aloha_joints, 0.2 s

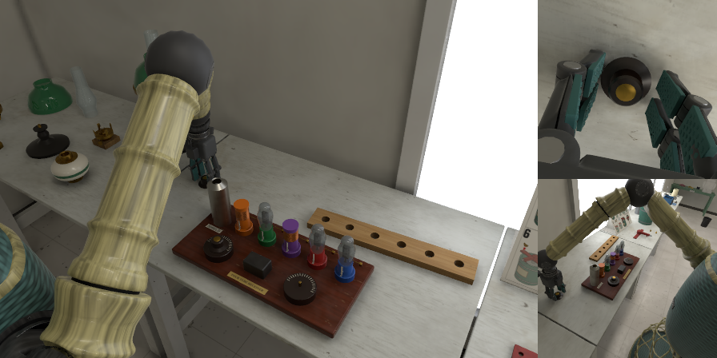R joints 127 -8 30 83 -25 -49 46, 792 111 30, -1 0 -100, -8 -100 0, 52. Torso joints 486. Camera -33 -620 852, 67 41 -62, 48 -87 -5
[2.213, -0.137, 0.517, 1.455, -0.439, -0.850, 0.811, 0.47, 0.486]

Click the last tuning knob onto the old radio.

[2.209, -0.139, 0.514, 1.456, -0.439, -0.845, 0.811, 0.15, 0.486]
